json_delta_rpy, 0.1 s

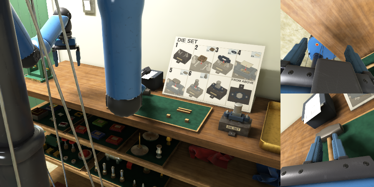R 584 -86 66, 88 7 -46, -16 -88 -44, 26. L 549 270 160, 0 0 -100, 43 -90 0, 94. Base. Camera -491 -455 549, 86 29 -41, 32 -95 0

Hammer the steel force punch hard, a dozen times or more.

{"right": {"position": {"x": 3.9, "y": 2.5, "z": -8.0}}}
